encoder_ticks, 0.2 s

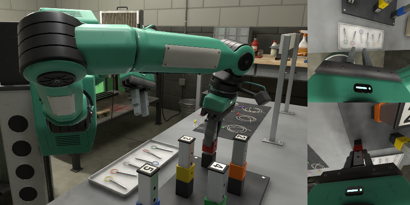R joints -1 123 5 106 -49 89 -119, 432 -475 89, -11 12 -99, -71 -71 -1, 29. L joints 123 -13 -82 96 107 -58 67, 281 -324 120, 2 -52 -85, -76 -56 33, 23. Torso joints 360. Camera 163 -1027 354, 21 94 -28, 98 -21 1
2037,3449,2108,3252,1496,3062,689,29,3444,1898,1120,3145,3271,1390,2807,23,360

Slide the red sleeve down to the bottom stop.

2033,3444,2105,3257,1490,3054,690,0,3444,1897,1120,3145,3271,1390,2807,23,360
